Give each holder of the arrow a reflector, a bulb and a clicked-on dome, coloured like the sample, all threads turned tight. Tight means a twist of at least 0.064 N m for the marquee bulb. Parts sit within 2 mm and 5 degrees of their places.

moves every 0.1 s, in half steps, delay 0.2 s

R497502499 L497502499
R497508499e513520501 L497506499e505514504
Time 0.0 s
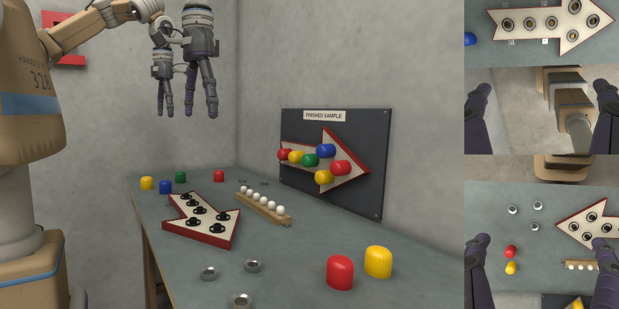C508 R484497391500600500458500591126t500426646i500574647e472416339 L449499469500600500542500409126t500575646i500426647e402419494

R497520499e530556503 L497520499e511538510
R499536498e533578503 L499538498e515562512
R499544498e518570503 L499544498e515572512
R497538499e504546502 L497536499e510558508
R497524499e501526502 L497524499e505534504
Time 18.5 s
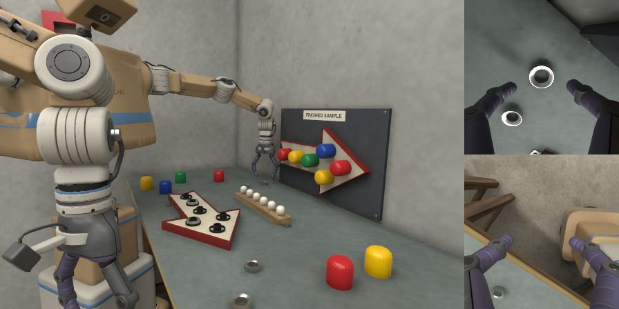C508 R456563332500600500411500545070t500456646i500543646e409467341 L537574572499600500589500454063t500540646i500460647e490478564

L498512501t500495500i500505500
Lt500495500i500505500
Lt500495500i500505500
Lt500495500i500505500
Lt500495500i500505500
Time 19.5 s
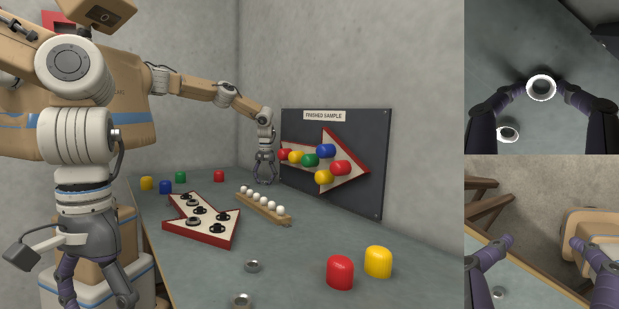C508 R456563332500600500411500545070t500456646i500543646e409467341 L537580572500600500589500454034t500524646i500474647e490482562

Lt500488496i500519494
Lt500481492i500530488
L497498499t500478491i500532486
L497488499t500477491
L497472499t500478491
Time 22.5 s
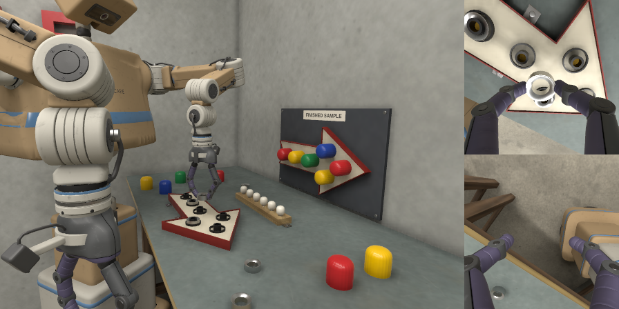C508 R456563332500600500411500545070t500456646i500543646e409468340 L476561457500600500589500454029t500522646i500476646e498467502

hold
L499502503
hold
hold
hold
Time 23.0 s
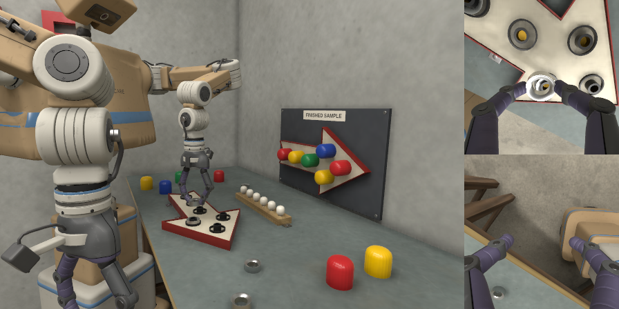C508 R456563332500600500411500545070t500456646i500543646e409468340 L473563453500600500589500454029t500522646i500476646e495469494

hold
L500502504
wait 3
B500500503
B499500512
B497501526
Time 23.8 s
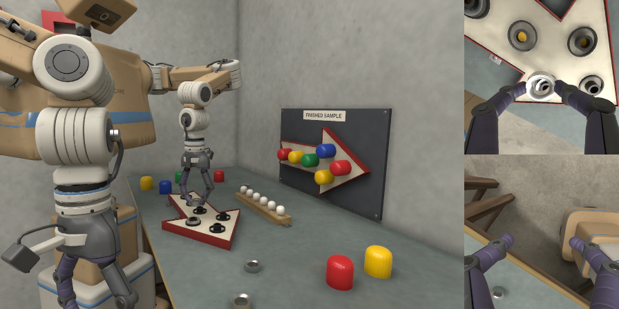C508 R456563332500600500411500545070t500456646i500543646e409468340 L473563453500600500589500454029t500522646i500476646e495469495

L499500503 B495502540
B494502552
B494502562
B493502570
B492502575
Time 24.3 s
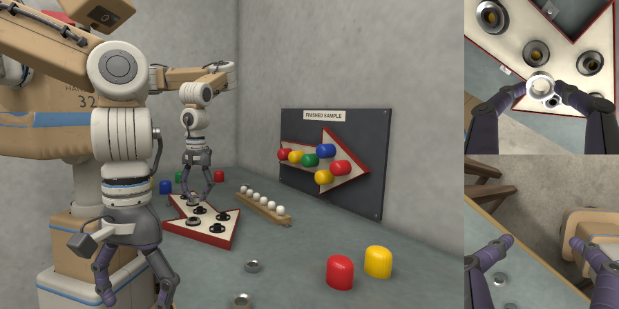C508 R469563341500600500406500535070t500456646i500543646e421468344 L473563463500600500593500464029t500522646i500476646e490469507

B492502578
B492502576
B492503574
B493503567
B494502561
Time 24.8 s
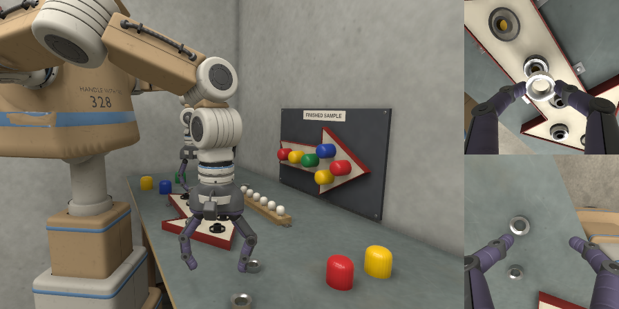C508 R496563369500600500400500508070t500456646i500543646e449468359 L467563488500600500600500491029t500522646i500476646e472469534

B495501550
B496501538
B497501524
hold
hold
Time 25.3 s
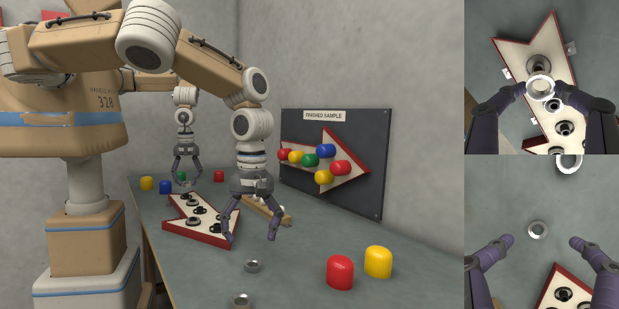C508 R510563394500600500401500488070t500456646i500543646e466468375 L458563504500600500599500511029t500522646i500476646e454469551

hold
hold
hold
R497520499t500505500i500495500
R497542499
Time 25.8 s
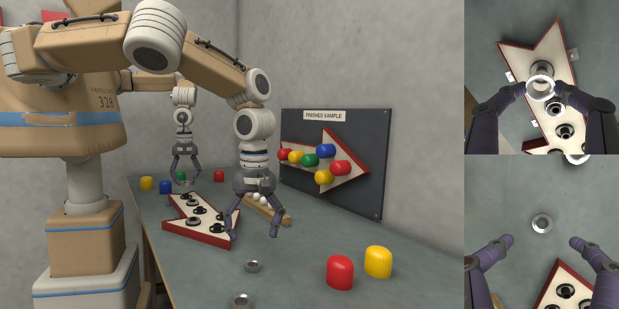C508 R511563396500600500401500486070t500456646i500543646e468468376 L457563506500600500599500513029t500522646i500476646e452469553

R497558499t500505500i500495500
R498558501t500505500i500495500
R496550500t500505500i500495500
R497538499t500505500i500495500
R498526501t500505500i500495500
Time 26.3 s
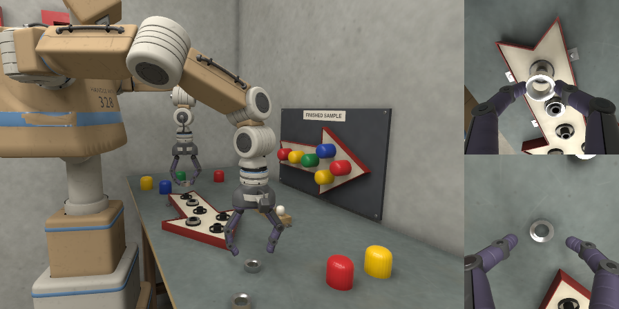C508 R511573396500600500401500486060t500462646i500538646e468474379 L457563506500600500599500513029t500522646i500476646e452469553

R498518501t500505500i500495500
Rt500505500i500495500
Rt500504500i500495500
Rt500505500i500495500
Rt500505500i500495500
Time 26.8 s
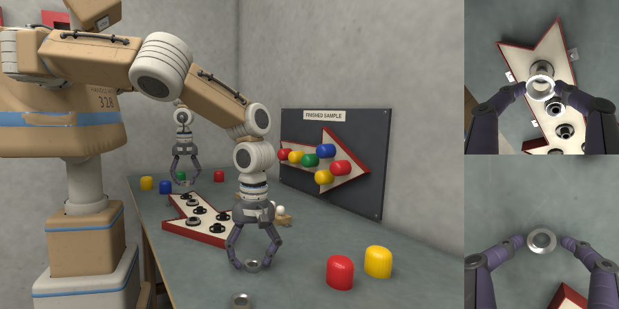C508 R511580396500600500401500486044t500470646i500531646e468479381 L457563506500600500599500513029t500522646i500476646e452469553

Rt500504500i500495500
Rt500504500i500495500
Rt500504500i500495500
Rt500504499i500494498
Rt500512496i500482494
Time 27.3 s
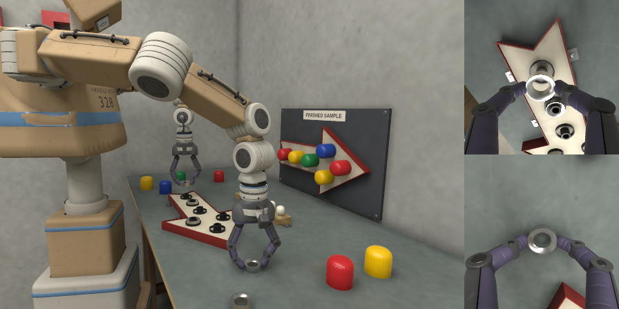C508 R511580396500600500401500486032t500476646i500525647e468479381 L457563506500600500599500513029t500522646i500476646e452469553

Rt500519492i500471488
Rt500521491i500469486
R497500502t500521491i500469486
Rt500521492
hold
hold
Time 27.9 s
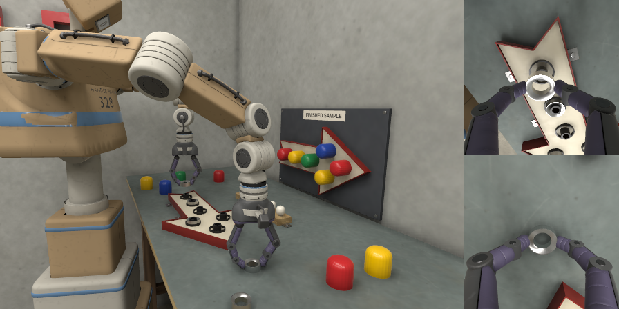C508 R511580396500600500401500486029t500478645i500523646e468479380 L457563506500600500599500513029t500522646i500476646e452469553

R498488501 L497522499
R496472505 L499540498
R491450520 L499532498
R484436543
R474444575
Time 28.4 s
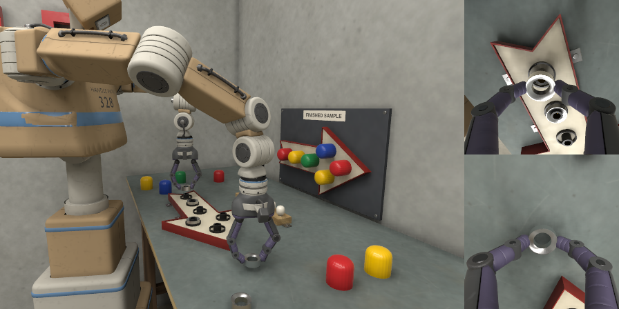C508 R511576397500600500401500487029t500478645i500523646e468477380 L457568505500600500599500513029t500522646i500476646e452472552

R467466601
R463484615
R461494619
R460500617
R462502616e508504585
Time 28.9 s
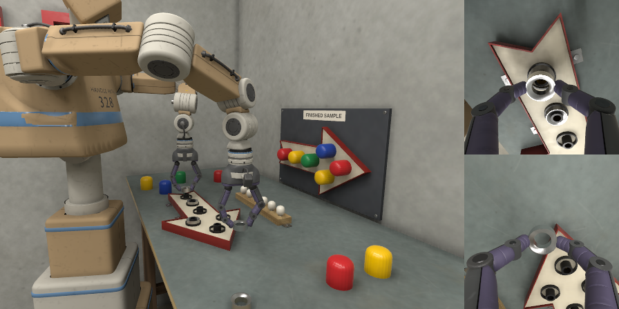C508 R504565420501600500401501487029t500478645i500523646e470470385 L457568505500600500599500513029t500522646i500476646e452473552

R463504615
R465506609
R470512587
R477516562
R489512531
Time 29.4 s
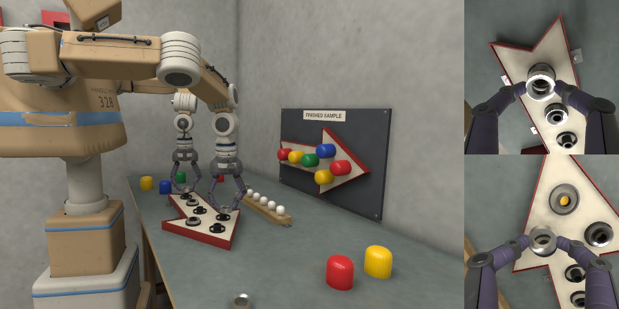C508 R495566450500600500401500486029t500478645i500523646e471472407 L457568505500600500599500513029t500522646i500476646e452473552

R496504509
hold
hold
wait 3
R499502498
hold
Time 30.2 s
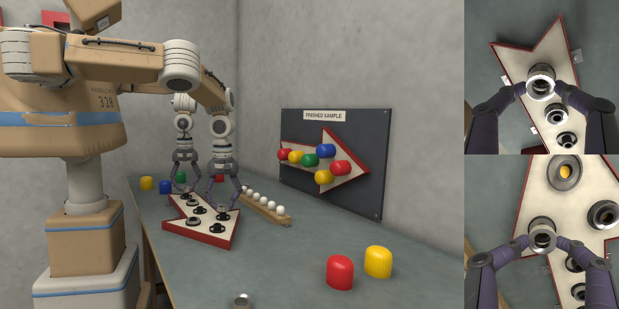C508 R493568456500600500401500486029t500478645i500523646e470474414 L457568505500600500599500513029t500522646i500476646e452473552

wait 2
R497508499 L498510501
R499518498 L498520501
R499520498 L500522500
R499516498 L499518498
R497516499 L499514498
R497516499 L497512499
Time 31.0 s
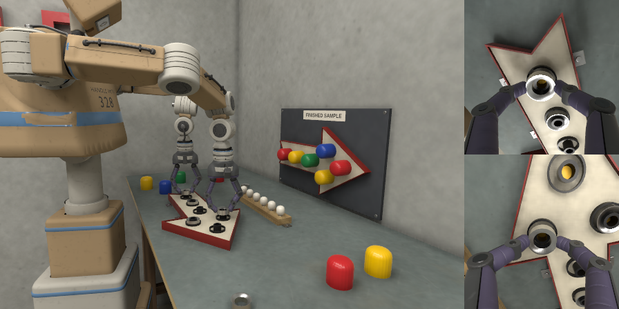C508 R493571456500600500401500486029t500478645i500523646e470476415 L457571506500600500599500513029t500522646i500476646e452476551

hold
hold
hold
R498500501500502500500t500511497i500483495 Lt500489496i500517494
Rt500499500i500499500 Lt500501500i500501500
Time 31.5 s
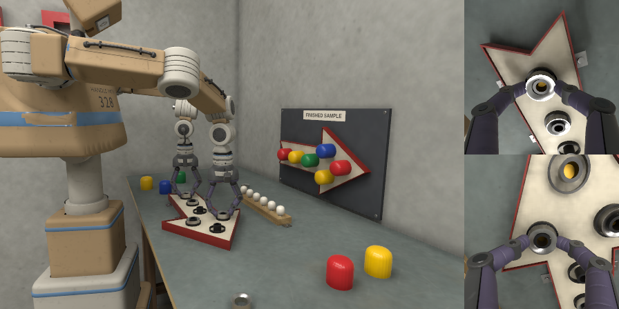C508 R493573456500600500401500486029t500478645i500523646e470478415 L457573505500600500599500513029t500522646i500476646e452477551

R497500499t500498500i500502500 L498500501t500502500i500498500
R497496499t500496500i500504500 L498496501t500504500i500496500
R499484498t500490500i500510500 L497484499t500510500i500490500
R499470494t500479500i500521500 L500472504500502500500t500522500i500479500
R502460466t500483500i500516500 L507462531t500518500i500484500
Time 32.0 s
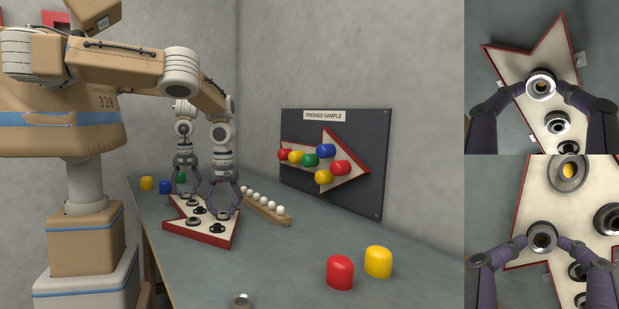C508 R493572456500600500401500487036t500474646i500526646e470477415 L457572506500600500599500513036t500525646i500473647e452476551

R507458432 L517458565t500511500
R511470401 L523470594t500502500
R513484386 L529486610
R516496372 L532496619
R516500372e486486402 L533500621502498499500e461482577
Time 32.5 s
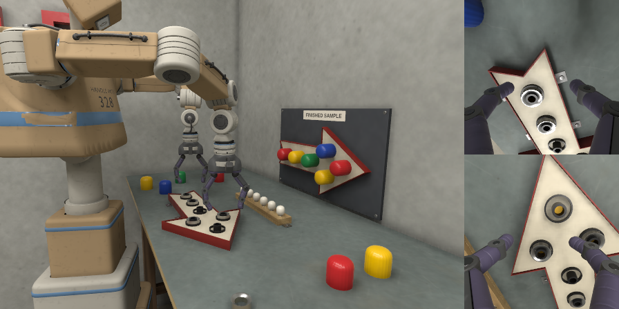C508 R496563437500600500401500487071t500456646i500543646e471470396 L462563524500600500599500512071t500544646i500456647e447469568

R515502377e482486415 L532500619
R514500383 L531500617
R511502404 L531502617
R508500429 L532502619
R503500460 L534500623
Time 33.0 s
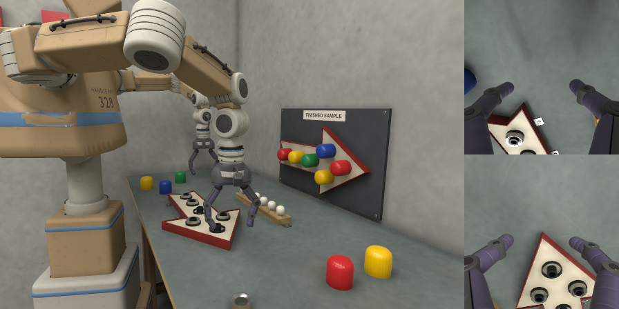C508 R500563408500600500401500487071t500456646i500544646e467467376 L470563552500600500599500513071t500544646i500456647e438466583

R500500486 L532500619
L533500616
R497502499 L530502611
L523502589
L517500565
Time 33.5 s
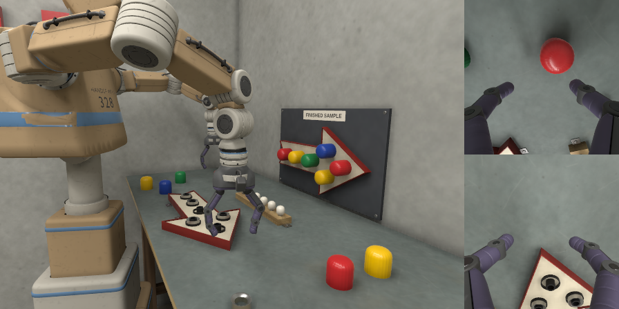C508 R501563401500600500401500487071t500456646i500544646e465467370 L479563583500600499599500513071t500544646i500456647e432467590

L508500535
hold
hold
hold
hold
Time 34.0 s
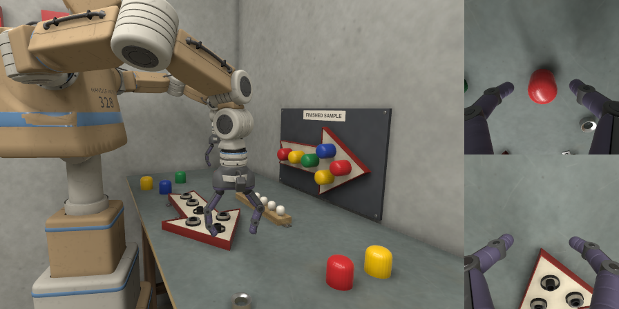C508 R501563401500600500401500487071t500456646i500544646e465467370 L483563595500600500599500513071t500544646i500456647e434468588

hold
L498500497
hold
L496502498
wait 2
B501499499
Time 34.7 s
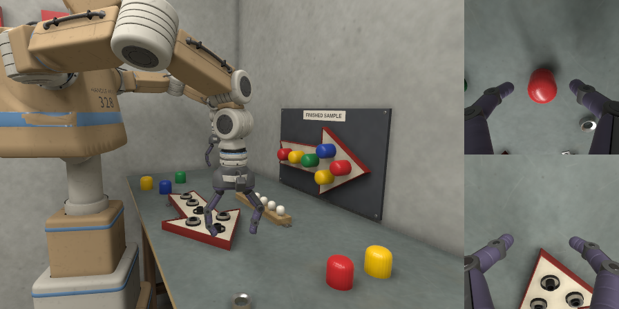C508 R501563401500600500401500487071t500456646i500544646e465467370 L483563595500600500599499513071t500544646i500456647e434468588

B505492491
L499500498 B514480478
B522468465
B526461458
B524463459
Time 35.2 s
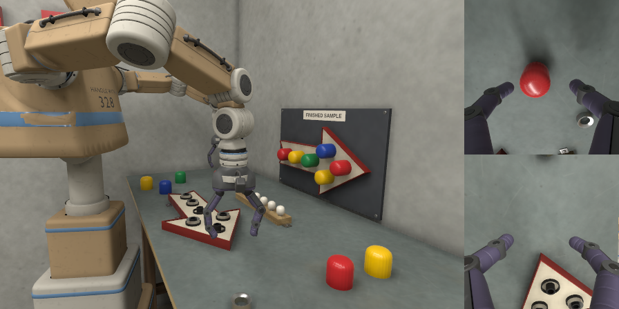C508 R501563395500600499400500490071t500456646i500544646e465467365 L489563589501600500600499510071t500544646i500456647e440468584

L494500501500498500500 B519471468
B510485483
hold
hold
hold
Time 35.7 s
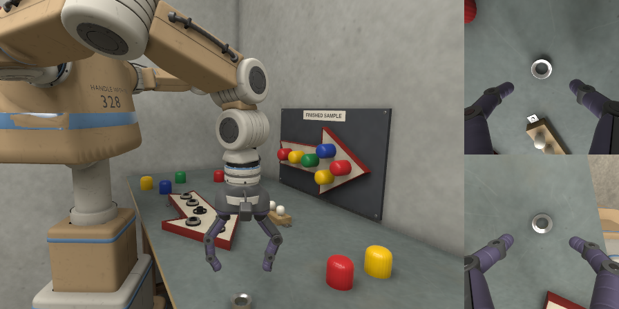C508 R504563366500600500400500502071t500456646i500544646e464467341 L515563560500600501600500499071t500544646i500456647e465468561

hold
hold
hold
R497522499t500504500i500496500 L496522500t500496500i500504500
R497542499t500505500i500495500 L496542500t500495500i500505500e503534493
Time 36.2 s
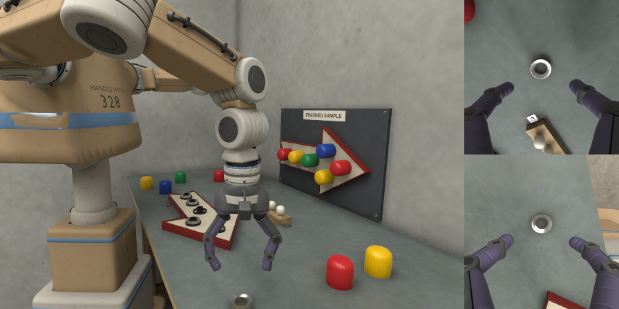C508 R504563366500600500400500502071t500456646i500544646e464467341 L515563560500600500600500499071t500544646i500456647e466468561

R498556501t500505500i500495500 L497556502t500495500i500505500e504548491
R498558501t500505500i500495500 L498558501t500495500i500505500e505542485
R497550499t500505500i500495500 L497550499t500495500i500505500e509534485
R497540499t500505500i500495500 L497538499t500495500i500505500
R497526499t500505500i500495500 L498526501t500495500i500505500
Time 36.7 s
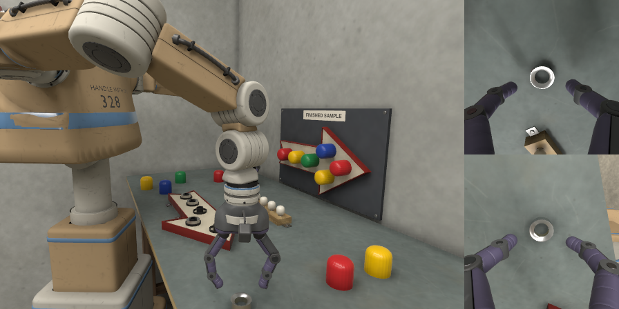C508 R504575366499600500400499502059t500462646i500538646e466475344 L514575561500600500600500498059t500538646i500462647e467478559

R499518498t500505500i500495500 L498518501t500495500i500505500
Rt500505500i500495500 Lt500495500i500505500
Rt500505500i500495500 Lt500495500i500505500
Rt500505500i500495500 Lt500495500i500505500
Rt500505500i500495500 Lt500495500i500505500
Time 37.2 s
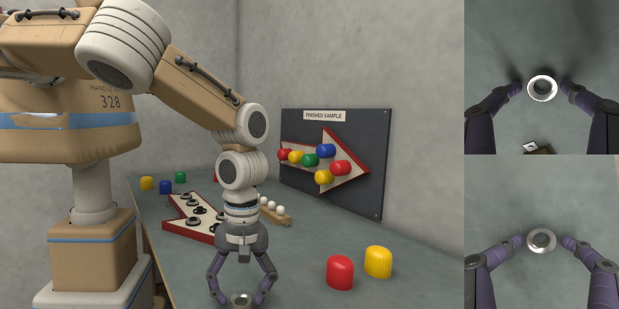C508 R504580366500600500400500502046t500469646i500532647e466478345 L514580561500600500600500499047t500531646i500468647e467481557

Rt500505500i500495500 Lt500495500i500505500
Rt500504500i500495500 Lt500495500i500505500
Rt500505500i500495500 Lt500495500i500505500
Rt500507498i500489497 Lt500496499i500506499
R498500501t500515495i500477492 L497498499t500488496i500518494
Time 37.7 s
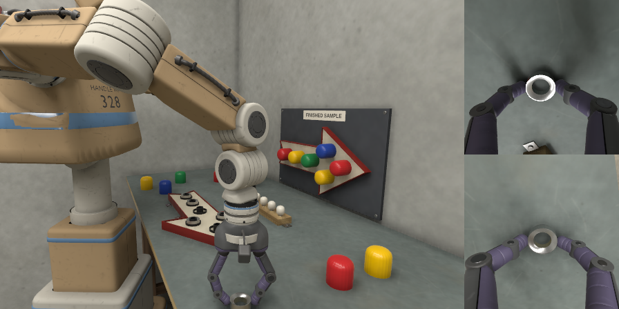C508 R504580366500600500400500502034t500475646i500526647e466478344 L514580561500600500600500499033t500524646i500474647e467481558

R498490501t500521491i500468486 L497488499t500481492i500529488
R498474504 L497474495t500479491i500532486
R492452517t500522491i500468486 L489452479t500478491i500533486
R488438538t500521492 L479436459
R484444572 L465444430
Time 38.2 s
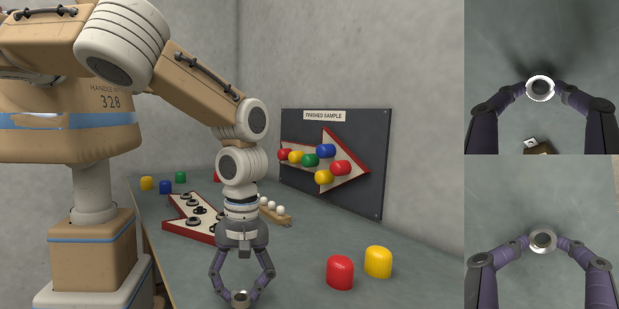C508 R504577367500600500400500502029t500478645i500524646e466476344 L514577560500600500600500499029t500521646i500476646e467479559

R478464596 L454464404
R475482610 L450484390
R476494612 L450496390
R474500613e527500577 L449500388
R475502615 L448502386e528504459
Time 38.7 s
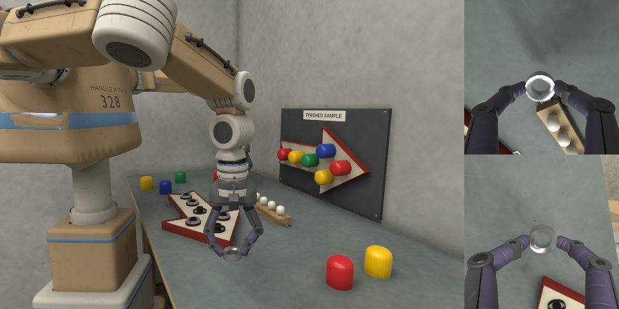C508 R500565386500600500400500502029t500478645i500524646e469470350 L506565541501600501600499499029t500521646i500476646e464470564

R475502615 L448502386e532504449
R474502613 L449502388e533504439
R473504611 L448502386
R478504601 L449500388
R480514581 L446502387e529506414
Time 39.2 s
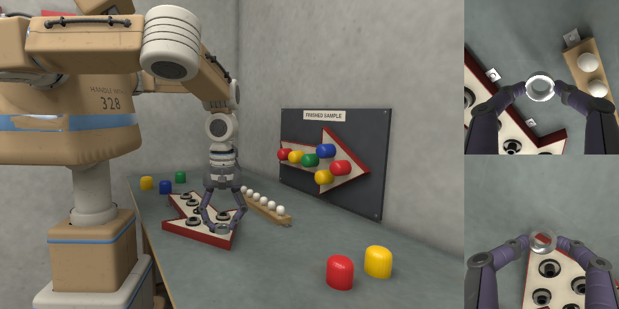C508 R494566416500600499400500502029t500478645i500524646e475472373 L493566512501600501600499498029t500521646i500476646e471472553

R487514558 L449500388e526492399
R491512531 L449502388e520496393
L453506395
L460512414
L473514442
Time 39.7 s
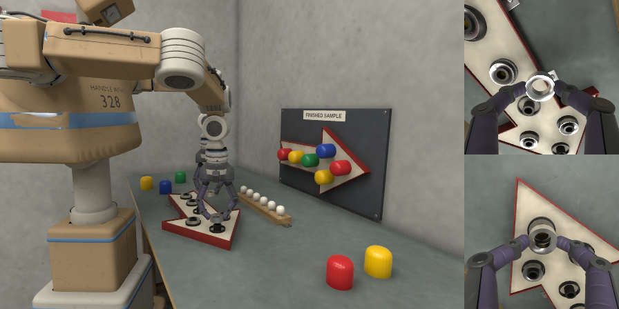C508 R490568435500600499400500502029t500478645i500524646e475475390 L480566483501600501600499499029t500521646i500476646e478472529

L485512472
L494506490
hold
hold
hold
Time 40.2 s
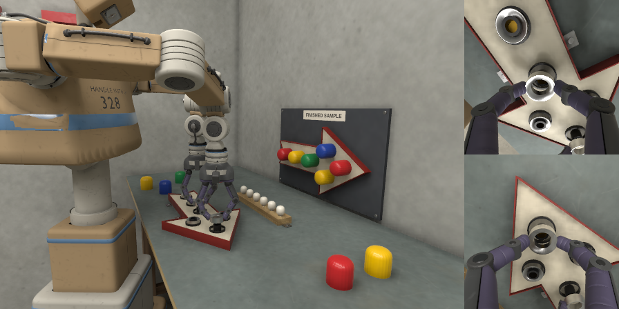C508 R490568435500600500400500502029t500478645i500524646e475475390 L474568469500600500600500499029t500521646i500476646e478475515

hold
hold
L501502502
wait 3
R500506500 L498506501
R500510500 L501510502
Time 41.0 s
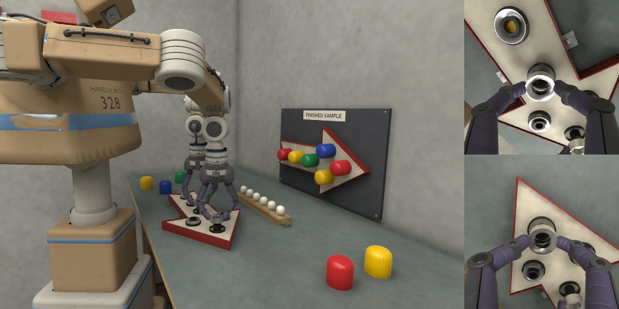C508 R490568435500600500400500502029t500478645i500524646e475475390 L474568469500600500600500499029t500521646i500476646e478475516

R500512500 L501512502
R497510499 L498512501
R497512499 L497514499
R497516499 L497514499
R498516501 L497514499
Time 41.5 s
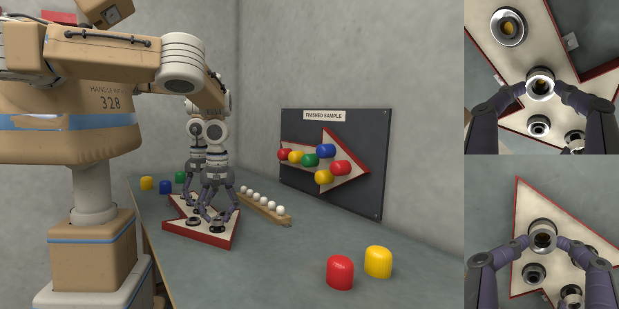C508 R490570435500600500400500502029t500478645i500524646e475477390 L474571469500600500600500499029t500521646i500476646e478477516

R498514501 L497512499
R497510499 L500508500
hold
hold
hold
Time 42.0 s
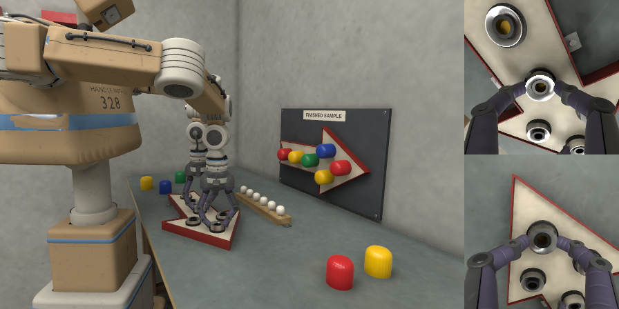C508 R490573435500600500400500502029t500478645i500524646e475479391 L475573469500600500600500499029t500521646i500476646e478479516

Rt500511497i500483495 L497500499500502500500t500489496i500518494
R500500500t500499500i500499500 Lt500501500i500501500
R500498500t500498500i500502500 L497498499t500502500i500498500
R497494499t500496500i500504500 L498496501t500504500i500496500
R497484499t500490500i500510500 L498484501t500511500i500490500
R502472496t500489500i500511500 L504472502t500513500i500489500
R524460473t500492500i500507500 L529466517t500509500i500493500
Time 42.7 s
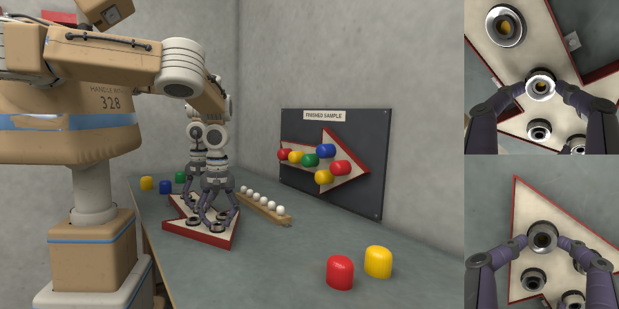C508 R490573435500600500400500502035t500475646i500526647e475478391 L474573469500600500600500498034t500524646i500474647e478478516

R549458446 L560470536t500503500
R572470422 L587478549
R583488410 L599490556i500501500
R590496403 L605498562e500482523
R589498404 L608500562e499490510
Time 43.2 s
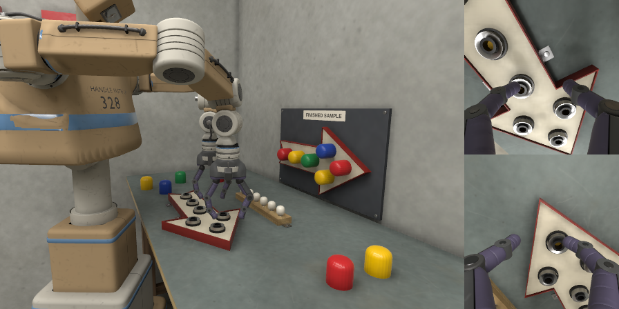C508 R499564425500600500400500502054t500465646i500535647e476472383 L486565476500600500600500498054t500535646i500465647e478472522

R573500421 L605500562e501498497
R554502440 L599502561
R529500468499498498500 L583500550
L561500537
L531500519
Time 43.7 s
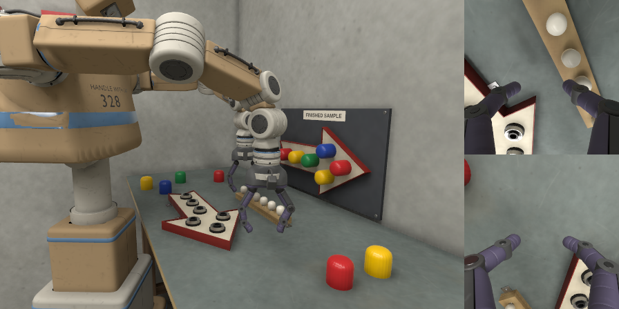C508 R521563403499600500400499502054t500465646i500535647e476472381 L516565493499600500600501498053t500535646i500465647e478471522

hold
hold
hold
hold
hold
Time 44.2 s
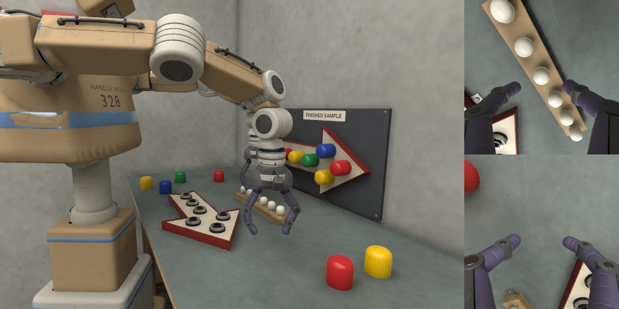C508 R521563402500600500400500501054t500465646i500535647e476472381 L522564497500600500600500498053t500535646i500465647e478472520

R496502500 L497502499
hold
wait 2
L496518500t500495500i500505500
L497534502
L497538502t500495500i500505500
